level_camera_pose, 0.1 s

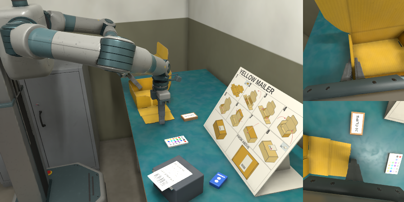R 20 597 1013, 0 100 0, 24 0 -97, 0. L -100 580 1404, 56 82 14, 24 0 -97, 10. Base. Camera 612, -2 44 90, 100 5 0
R505649503500600500524500403000 L475645601556582514524500403010 B500500500

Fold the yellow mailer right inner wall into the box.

R504650505500600500524500403000 L475645601556582514524500403009
